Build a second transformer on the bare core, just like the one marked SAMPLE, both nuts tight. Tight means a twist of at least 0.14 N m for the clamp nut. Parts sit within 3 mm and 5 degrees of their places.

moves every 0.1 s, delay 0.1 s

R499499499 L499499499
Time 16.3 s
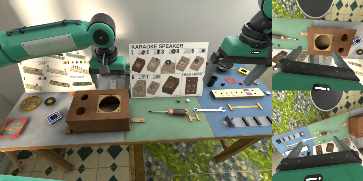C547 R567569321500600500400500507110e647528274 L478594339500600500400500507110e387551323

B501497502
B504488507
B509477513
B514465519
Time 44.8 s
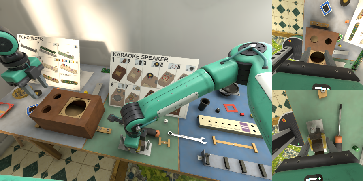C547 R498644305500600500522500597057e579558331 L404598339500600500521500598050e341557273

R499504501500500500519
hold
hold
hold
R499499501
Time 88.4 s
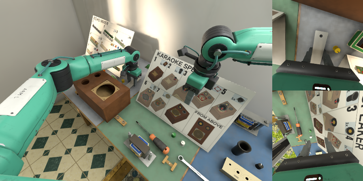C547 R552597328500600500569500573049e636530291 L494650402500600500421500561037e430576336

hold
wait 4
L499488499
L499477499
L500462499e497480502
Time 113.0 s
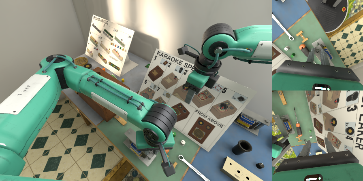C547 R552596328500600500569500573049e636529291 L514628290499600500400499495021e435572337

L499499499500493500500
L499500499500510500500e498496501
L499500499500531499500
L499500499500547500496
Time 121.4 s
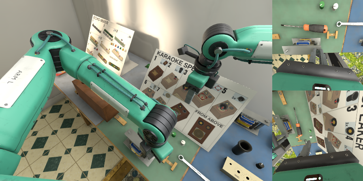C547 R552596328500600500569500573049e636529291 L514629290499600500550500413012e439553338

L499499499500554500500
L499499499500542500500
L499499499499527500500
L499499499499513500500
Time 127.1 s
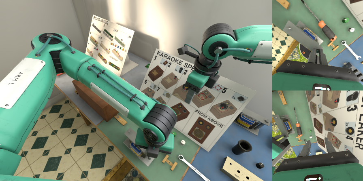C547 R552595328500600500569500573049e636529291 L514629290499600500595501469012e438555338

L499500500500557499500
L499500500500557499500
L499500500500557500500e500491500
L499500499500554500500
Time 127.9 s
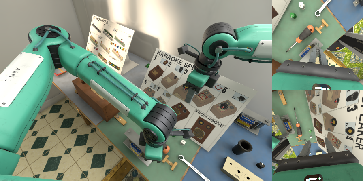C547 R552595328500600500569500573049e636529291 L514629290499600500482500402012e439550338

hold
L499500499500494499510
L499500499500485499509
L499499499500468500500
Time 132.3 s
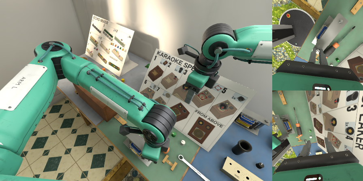C547 R552596328500600500569500573049e636529291 L515629290500600500542500591012e437561338

L498500500500556500500
L498500500500556500500e501488500
L499500500500557500500
L499500500501557500500
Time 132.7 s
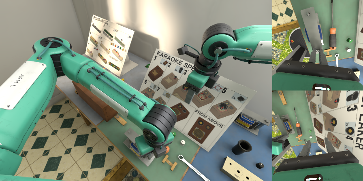C547 R552596328500600500569500573049e636529291 L514630290500600499595501531012e438558338

L499500500501556499500
L499500500500557499500
L499500500500557500500
L499500500500557500500
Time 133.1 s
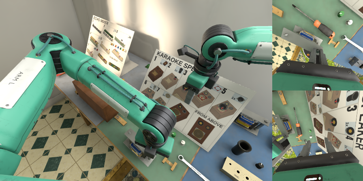C547 R552596328500600500569500573049e636529291 L514630290500600500587500450012e438555338

L499500500500557500500
L499499500500557500500
L499499500500554500500
L499499499500541500500
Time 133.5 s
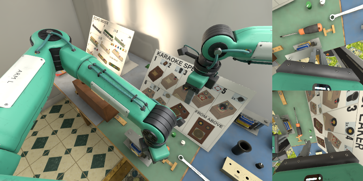C547 R552596328500600500569500573049e636529291 L514630290499600500521500402012e439552338

L499499499500526499500
L500499499500513499500
hold
hold
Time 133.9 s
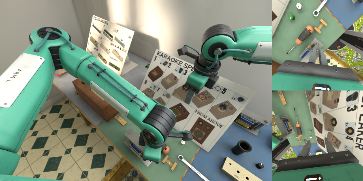C547 R552596328500600500569500573049e636529291 L514630290500600500478500402012e439551338

hold
L499499499500494500510
L499499499500485500509
L499500499500469500500e498501500
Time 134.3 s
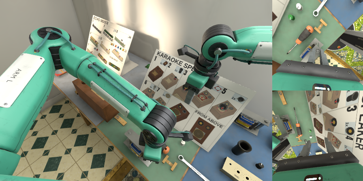C547 R552596328500600500569500573049e636529291 L514630290500600500480500402022e439551338

L499500499500453500500
L499499499500445500500
L499499499501444500500
L499500499501444500500
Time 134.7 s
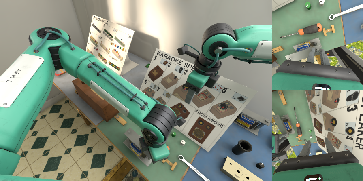C547 R552595328500600500569500573049e636529291 L514629290500600499540500408021e439552338

L500500499500443500500
L500499500500444500500
L499499500500444500500e497504500
L499500499501444500500
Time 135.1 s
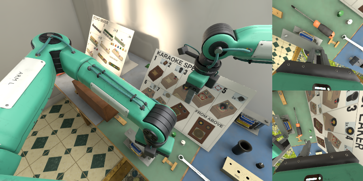C547 R552595328500600500569500573049e636529291 L515629290500600499591500458021e438555338

L499500499501443500500
L499499498500443500500
L499499499500443500500
L499499499500444500500
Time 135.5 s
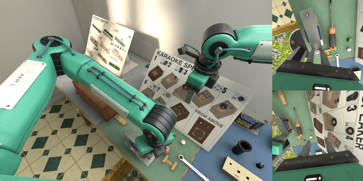C547 R552596328500600500569500573049e636529291 L514629290500600500588500547021e438558338

L499500499500446500500
L499500499500458500500
L499500499500475500479
L499499499500494500500
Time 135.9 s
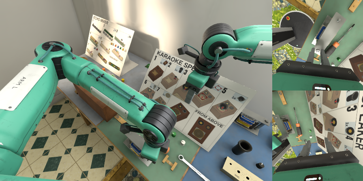C547 R552596328500600500569500573049e636529291 L514629290500600500533500594021e437562338

L499499500500509500500
L499499499500524500500e501492500
L499499499500535500500
L499499499500541500500
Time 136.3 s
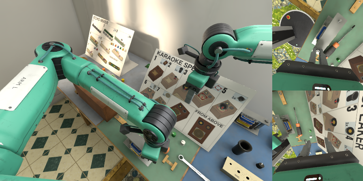C547 R552595328500600500569500573049e636529291 L514629290499600500541501591012e437561338

L499499499500541500500
L499499499500533500500
L499499499500523500500
L499499499500512499500
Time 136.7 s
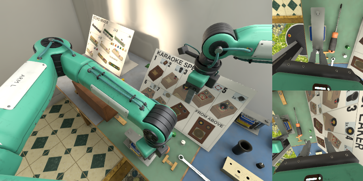C547 R552595328500600500569500573049e636529291 L514629290499600500583501556012e438558338

hold
hold
L499499499500512500500
L499499499500525500500
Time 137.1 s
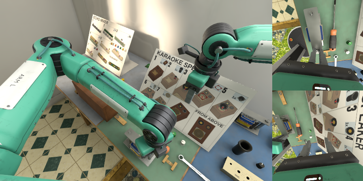C547 R552595328500600500569500573049e636529291 L514629290500600500588500547012e438558338

L499499499500531500500
L499499499500531500500
L499499499500530500500
L499499499500530500500e500493500
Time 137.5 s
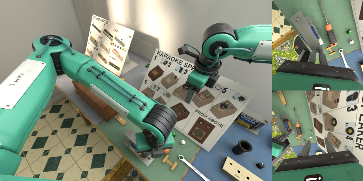C547 R552595328500600500569500573049e636529291 L514629290500600500599500514012e438557338

L499499499500531500500
L499499499500531500500
L499499499500531500500
L499499499500531500500
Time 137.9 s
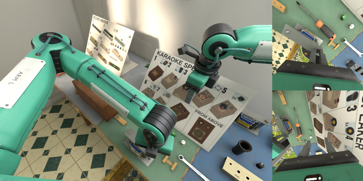C547 R552596328500600500569500573049e636529291 L514630290499600500594500465012e438555338

L499499499500527500500
L499499499500522500500
L499499499500513500500
hold
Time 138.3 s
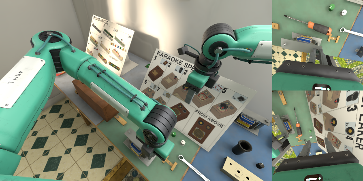C547 R552596328500600500569500573049e636529291 L514630290499600500574500433013e439553338

hold
L499499499500501500511
hold
hold
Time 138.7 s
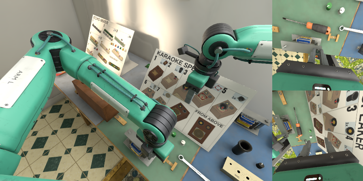C547 R552595328500600500569500573049e636529291 L514629290499600500571500430024e439553338

hold
L499498500
L499490500
L498482501500499500500
L494481506501492500500
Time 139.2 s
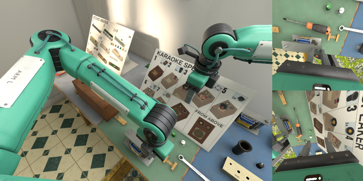C547 R552596328500600500569500573049e636529291 L514628290499600500571500430024e438552338

L489484512501485501500
L487491516501482501500
L486497516501481501500e480494498
L486499516502481501500
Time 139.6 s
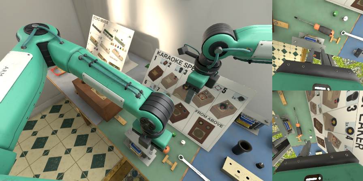C547 R552595328500600500569500573049e636529291 L511622295498600501582502443024e432548337

L487499517502481501500
L487500517502481501500
L487500517502481501500
L486499516502481500500
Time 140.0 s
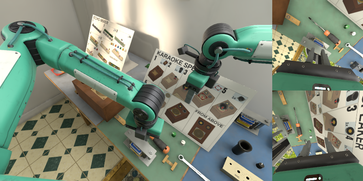C547 R552595328500600500569500573049e636529291 L506622302497600502595504469024e425547336

L486499516502481500500
L486499516502481501500
L487499516502481501500
L487499516503481500500
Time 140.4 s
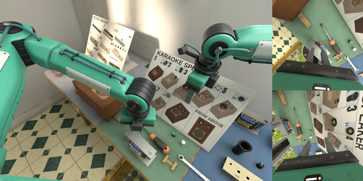C547 R552595328500600500569500573049e636529291 L501622309495600504600505493024e417546335

L487500517503481500500
L487500517503481500500e485498496
L487499517502481500500e488496495
L487499516502481500500
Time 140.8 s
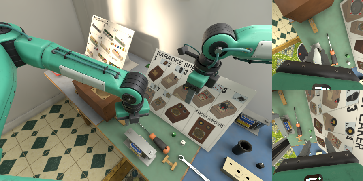C547 R552596328500600500569500573049e636529291 L495622317493600506597505525024e411546333

L487500516503481500500
L487501516503481500500
L487503517503481500500
L487507517503481500500
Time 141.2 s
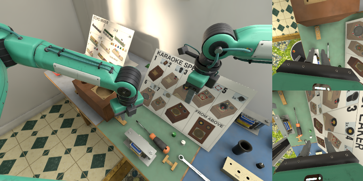C547 R552595328500600500569500573049e636529291 L490622324492599507586504551024e405545331

L487513516503481500500
L489523513503484500500
L491532510502488500500
L495530506501493500500e502515502
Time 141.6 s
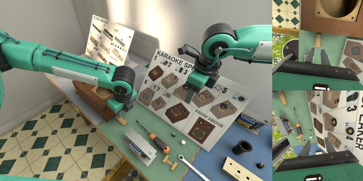C547 R552595328500600500569500573049e636529291 L485626331490599508571501570024e401549330

L498522501e503510502
L500511499
L500505498
hold
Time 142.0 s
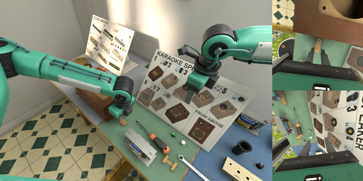C547 R552596328500600500569500573049e636529291 L483639333489599508565501576024e401554331

hold
hold
L495502504
L489506509501500499500
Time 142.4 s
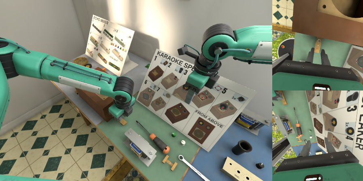C547 R552596328500600500569500573049e636529291 L483639333489599509565501576024e402555331

L485510512
L485512512
L491513508
L496513503
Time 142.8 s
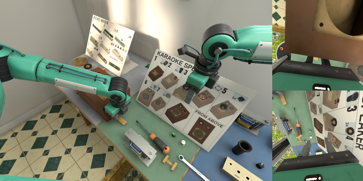C547 R552596328500600500569500573049e637529291 L478644338490599509565499576024e397557329

L499508499
L500503499
hold
hold
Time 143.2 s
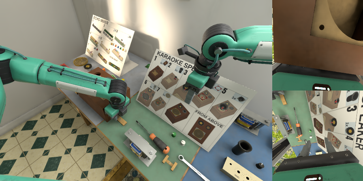C547 R552596328500600500569500573049e636529291 L477647338490599509565500576024e396559328

L500499499500500500484
hold
hold
hold
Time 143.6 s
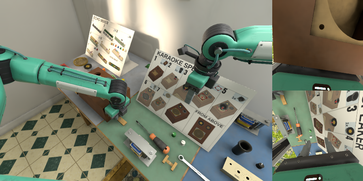C547 R552596328500600500569500573049e637529291 L477647338490599509565500576014e396559329

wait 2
L500497499
L500493500
L500487500
L500479499
L502467496500499500500
